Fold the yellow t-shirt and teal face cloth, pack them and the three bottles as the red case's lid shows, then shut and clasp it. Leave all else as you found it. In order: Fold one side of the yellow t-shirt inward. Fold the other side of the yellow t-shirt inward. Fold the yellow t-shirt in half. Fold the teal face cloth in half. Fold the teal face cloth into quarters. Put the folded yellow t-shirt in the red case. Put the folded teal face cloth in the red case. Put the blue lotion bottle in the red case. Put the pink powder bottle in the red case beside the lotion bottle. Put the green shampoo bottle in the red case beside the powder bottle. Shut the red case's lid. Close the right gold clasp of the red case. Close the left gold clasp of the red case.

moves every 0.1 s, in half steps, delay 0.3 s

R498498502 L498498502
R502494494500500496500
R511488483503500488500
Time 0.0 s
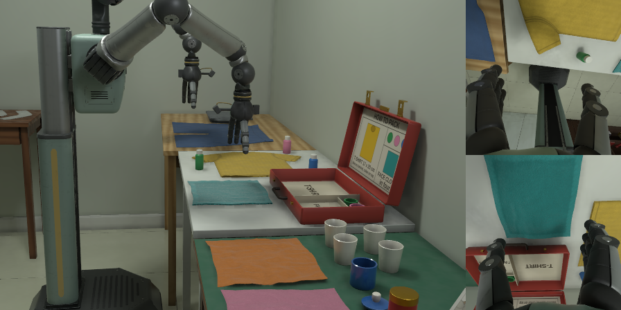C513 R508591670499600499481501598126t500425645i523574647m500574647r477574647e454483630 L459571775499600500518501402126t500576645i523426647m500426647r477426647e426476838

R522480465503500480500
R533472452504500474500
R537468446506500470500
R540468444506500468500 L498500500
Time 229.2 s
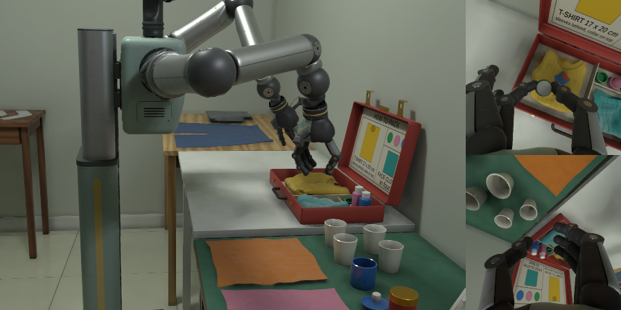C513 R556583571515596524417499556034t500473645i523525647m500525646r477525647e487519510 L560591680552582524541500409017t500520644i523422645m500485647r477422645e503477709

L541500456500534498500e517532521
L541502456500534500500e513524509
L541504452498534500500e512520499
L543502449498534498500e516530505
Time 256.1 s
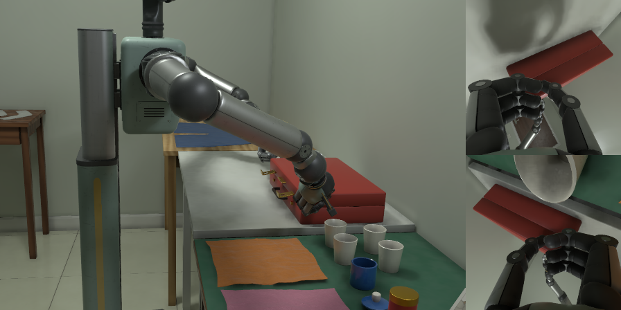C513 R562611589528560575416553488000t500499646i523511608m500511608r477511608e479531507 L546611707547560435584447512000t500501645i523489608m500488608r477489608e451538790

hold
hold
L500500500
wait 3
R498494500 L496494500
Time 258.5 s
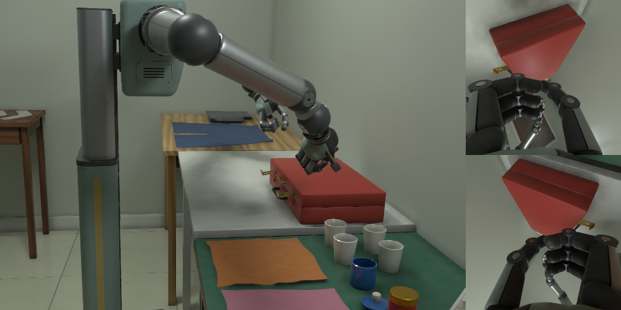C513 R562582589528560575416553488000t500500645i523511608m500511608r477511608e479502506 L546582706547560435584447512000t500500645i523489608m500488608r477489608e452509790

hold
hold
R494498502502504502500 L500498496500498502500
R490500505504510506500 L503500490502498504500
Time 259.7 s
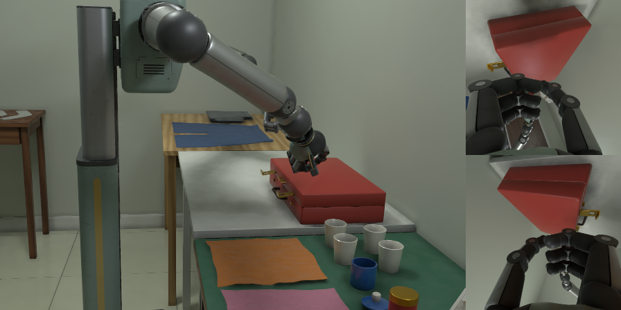C513 R557584592539557572410542515000t500500645i523511608m500511608r477511608e473502505 L549583700544567441588456515000t500500645i523489608m500488608r477489608e460508788

R477514515511528515500e504498498 L512508471505492510500
R477514517511530513500e510494499 L512510471505492512500
R475516518511528513500 L514510471505492512500
R477516517511528513500 L514510471505492512500
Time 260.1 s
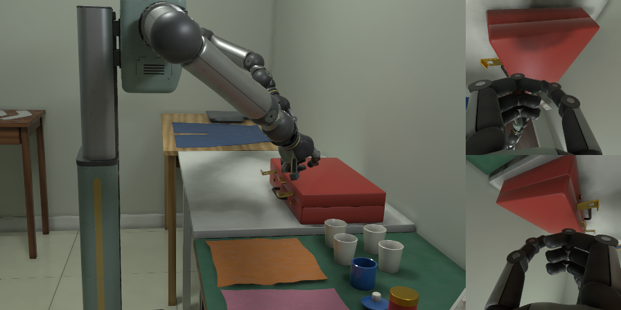C513 R553587594547557568412530536000t500500645i523511608m500511608r477511608e470503505 L552585694542573446591463519000t500500645i523489608m500488608r477489608e469509784

R477514517509528515500 L514510469503492512500
R475516518509528515500 L514510467503492510500
R477516521511528513500 L514512467505494510500
R479518521511528513500 L514514465505494508500
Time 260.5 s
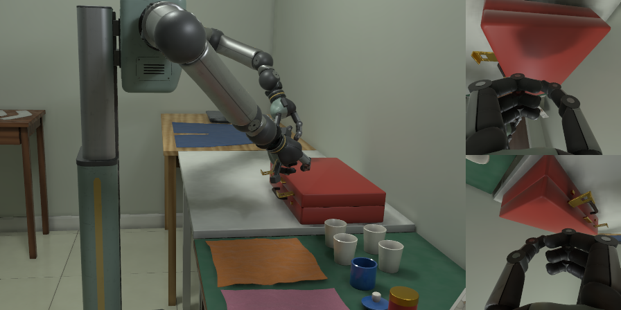C513 R548591598555557561420517557000t500500645i523511608m500511608r477511608e472502505 L556588687537579451593471524000t500500645i523489608m500488608r477489608e480509778

R479518521511528513500 L516516465503494508500
R479518521511528513500e533526512 L516518465503494508500e543500457
R477518521511528515500e529534514 L516518467503494508500
R475520522511528515500e533540518 L514516467503494508500
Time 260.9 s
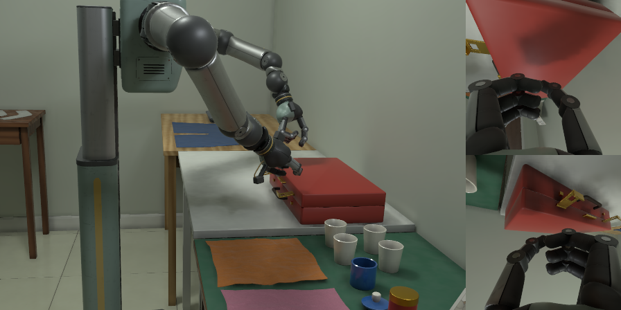C513 R543595602562559552435502576000t500500645i523511608m500511608r477511608e480506507 L560592679533583456593478528000t500500645i523489608m500488608r477489608e492511768

R478520525511528513500 L512518467503494508500
R476522525511530513500 L514520467503494508500
R478522525509528513500 L516522469503494508500
R478524527511528515500 L516520469503496508500
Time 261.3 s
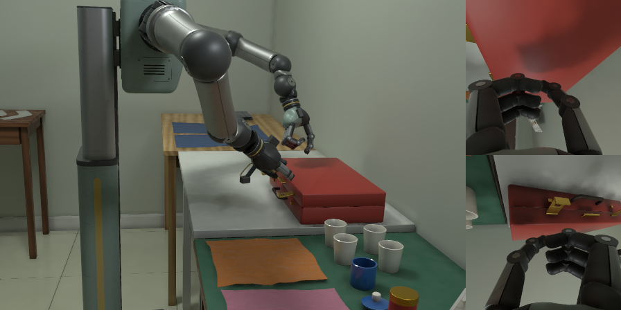C513 R539599606565562544450491586000t500500645i523511608m500511608r477511608e485511509 L563595672530586459593482531000t500500645i523489608m500488608r477489608e498511761

R480524525509526513500 L512518471504496506500
R483520521507524510500 L510516475502496506500
R485514517507518508500 L507512482502496504500
R487510513506512506500 L505508488502498502500
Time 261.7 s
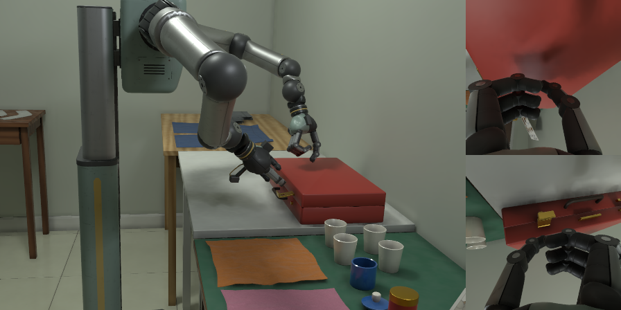C513 R535605611567566535471479593000t500500645i523511608m500511608r477511608e493522516 L567600665526589462593488534000t500500645i523489608m500488608r477489608e505513751

R491504509502506502500
hold
hold
R498498502
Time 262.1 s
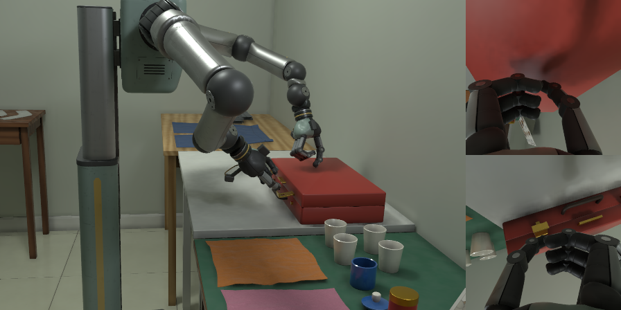C513 R532608614566568530484473595000t500500645i523511608m500511608r477511608e497530521 L569603661524590464593490536000t500500645i523489608m500488608r477489608e509514744

L500498500
hold
L498502500
L496512502
L496518502
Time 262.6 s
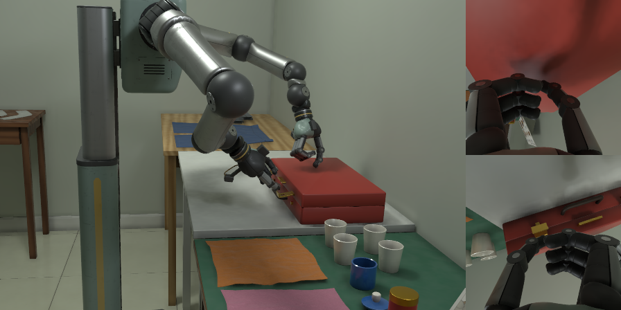C513 R532608614567568530484474595000t500500645i523511608m500511608r477511608e497531522 L569603661524590464593490536000t500500645i523489608m500488608r477489608e509515744

L498518502
L496520502
hold
hold
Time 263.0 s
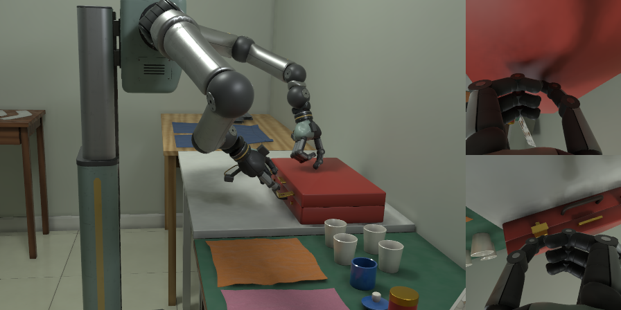C513 R532608614567568530484474595000t500500645i523511608m500511608r477511608e497531522 L570605661524590464593489536000t500499644i523489608m500488608r477489608e509516743

Lt500503503
L490518501
L490520501
Lt500504504
L490518501t500505504
hold
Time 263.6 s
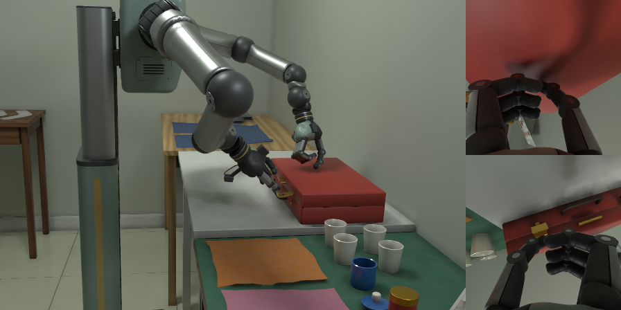C513 R532608614567568530484474595000t500500645i523511608m500511608r477511608e497531522 L570605661525590463593489536000t500497643i523489608m500488608r477489608e509516743

Lt500506505
L492520501t500507505
hold
Lt500508505
hold
Lt500509506
R500502500 Lt500510506
R500506500 L492520501
R500510500 L492520501t500511506
R498510500
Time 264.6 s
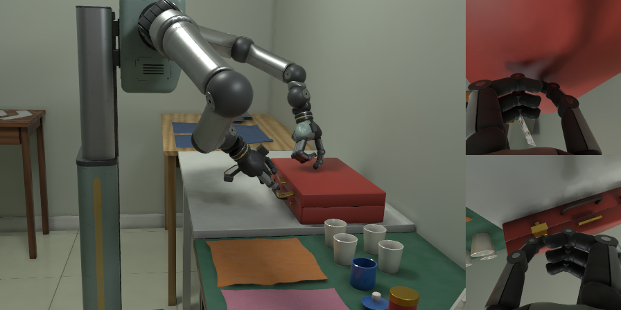C513 R532608614567568530484474595000t500500645i523511608m500511608r477511608e497531522 L570605661525590463593489536000t500497644i523489608m500488608r477489608e509516743

R498510500 Lt500511506
R496510500 L494518502t500512506
R496510500
R498512502 Lt500512506
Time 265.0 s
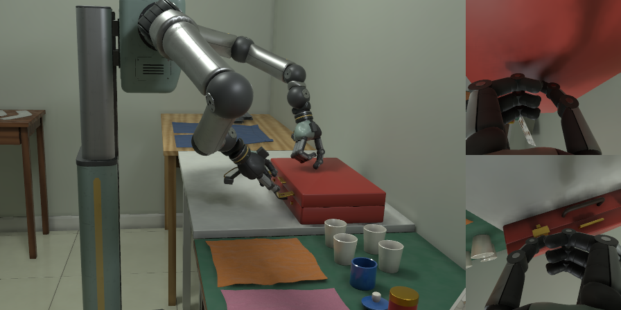C513 R532610614567568530484474595000t500500645i523511608m500511608r477511608e497532522 L570604661525590463593489536000t500498644i523489608m500488608r477489608e509516743

R500512502
R500512502 Lt500512506
R500510502 Lt500513506
R500510500
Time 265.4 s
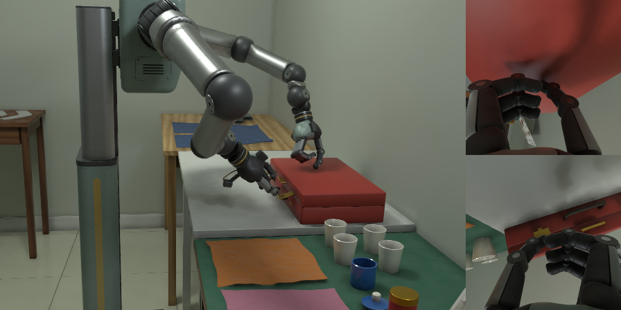C513 R532612614567568530484474595000t500500645i523511608m500511608r477511608e497533523 L570604661524590463593490536000t500499645i523489608m500488608r477489608e509516743

R500510500
R502510500e509502509 Lt500513506
R502510500
R504510502 Lt500514506
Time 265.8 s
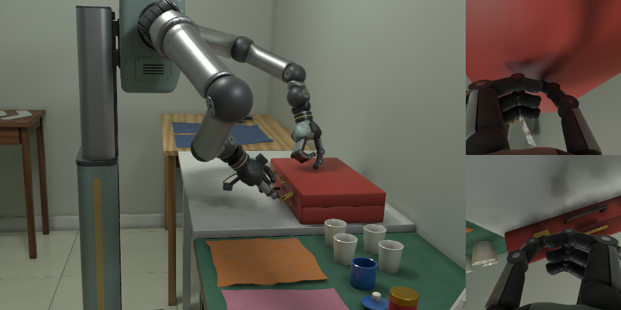C513 R532615614567568530484474595000t500500645i523511608m500511608r477511608e497535524 L569604661524590463593490536000t500499645i523489608m500488608r477489608e509516743

R504510502
R504510502
R504510500
R504510500
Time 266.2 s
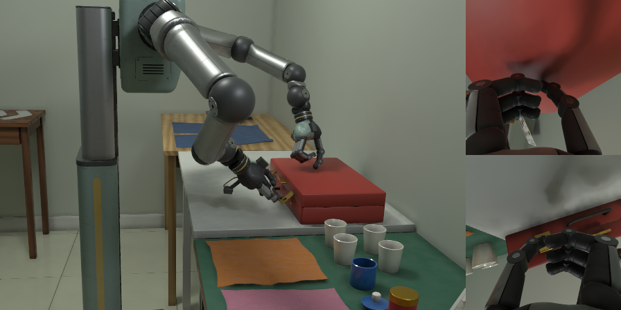C513 R532617614567568530484474595000t500500645i523511608m500511608r477511608e499535525 L569604661524590463593490536000t500499645i523489608m500488608r477489608e509516743

R506510502
R506508502 Lt500514506
R506508500
R508508500
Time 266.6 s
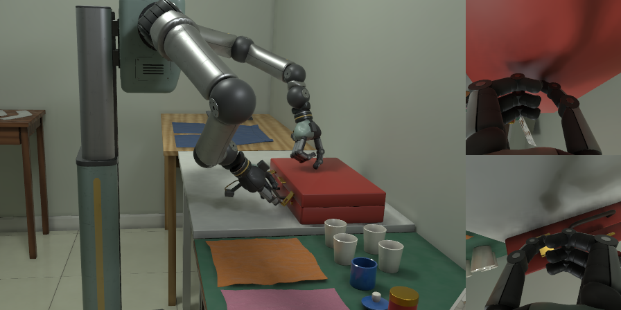C513 R533620614567568530484474595000t500500645i523511608m500511608r477511608e499536526 L569604661524590463593490536000t500500645i523489608m500488608r477489608e509516743

R508508502
R508508502
R508508502
R508506502
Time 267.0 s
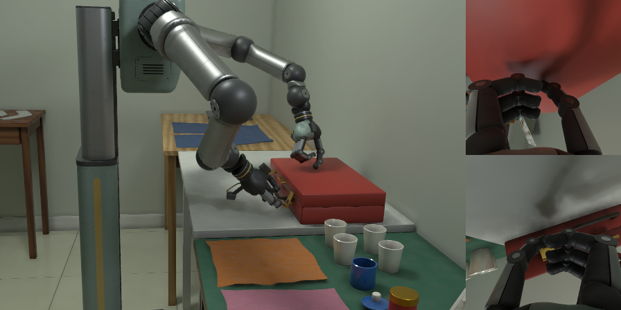C513 R535622614567568530484474595000t500500645i523511608m500511608r477511608e500536526 L569604661524590463593490536000t500500645i523489608m500488608r477489608e509516743

R506504502
R506504502
R506504502 Lt500514505
R506504500
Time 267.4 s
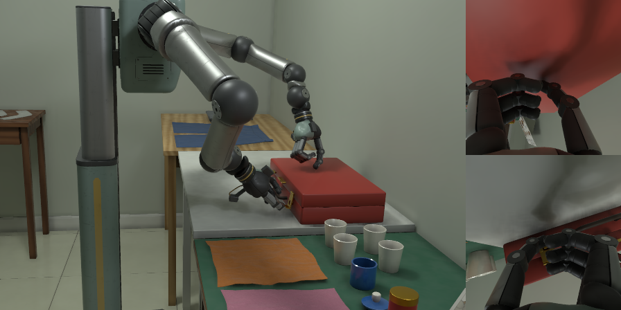C513 R536623614567568530484474595000t500500645i523511608m500511608r477511608e501536527 L569604661524590463593490536000t500500645i523489608m500488608r477489608e509516743

R506502500
R506502500 Lt500512506
R508502502 Lt500512506
R510502503t500498501 Lt500511506
